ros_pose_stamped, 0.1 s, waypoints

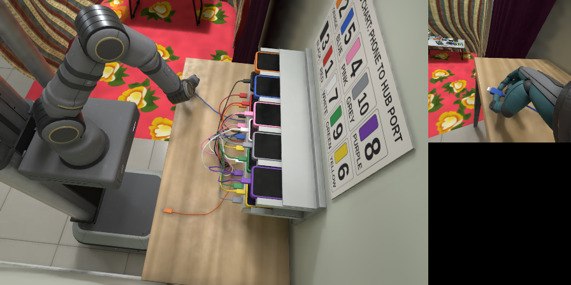R 319 332 16, -37 34 -87, 66 75 2, 3, tips 15 27 90, 15 48 91, 6 36 60. Base. Camera 459 -325 832, -1 46 -89, 99 10 4
pose: {position: {x: 0.3186, y: 0.3323, z: 0.0157}, orientation: {x: -0.338, y: -0.905, z: -0.098, w: 0.239}}
gripper: {position: 0.0033}
thumb: {thumb_x: 0.0150, thumb_y: 0.0265, thumb_z: 0.0897}
index: {index_x: 0.0154, index_y: 0.0485, index_z: 0.0910}
middle: {middle_x: 0.0056, middle_y: 0.0364, middle_z: 0.0599}
base: {forward: 0.0000, left: 0.0000, turn_left: 0.000}

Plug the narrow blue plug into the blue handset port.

pose: {position: {x: 0.3188, y: 0.3322, z: 0.0232}, orientation: {x: -0.343, y: -0.903, z: -0.100, w: 0.237}}
gripper: {position: 0.0000}
thumb: {thumb_x: 0.0150, thumb_y: 0.0345, thumb_z: 0.0867}
index: {index_x: 0.0164, index_y: 0.0415, index_z: 0.0880}
middle: {middle_x: 0.0055, middle_y: 0.0364, middle_z: 0.0570}
base: {forward: 0.0009, left: 0.0003, turn_left: 0.000}
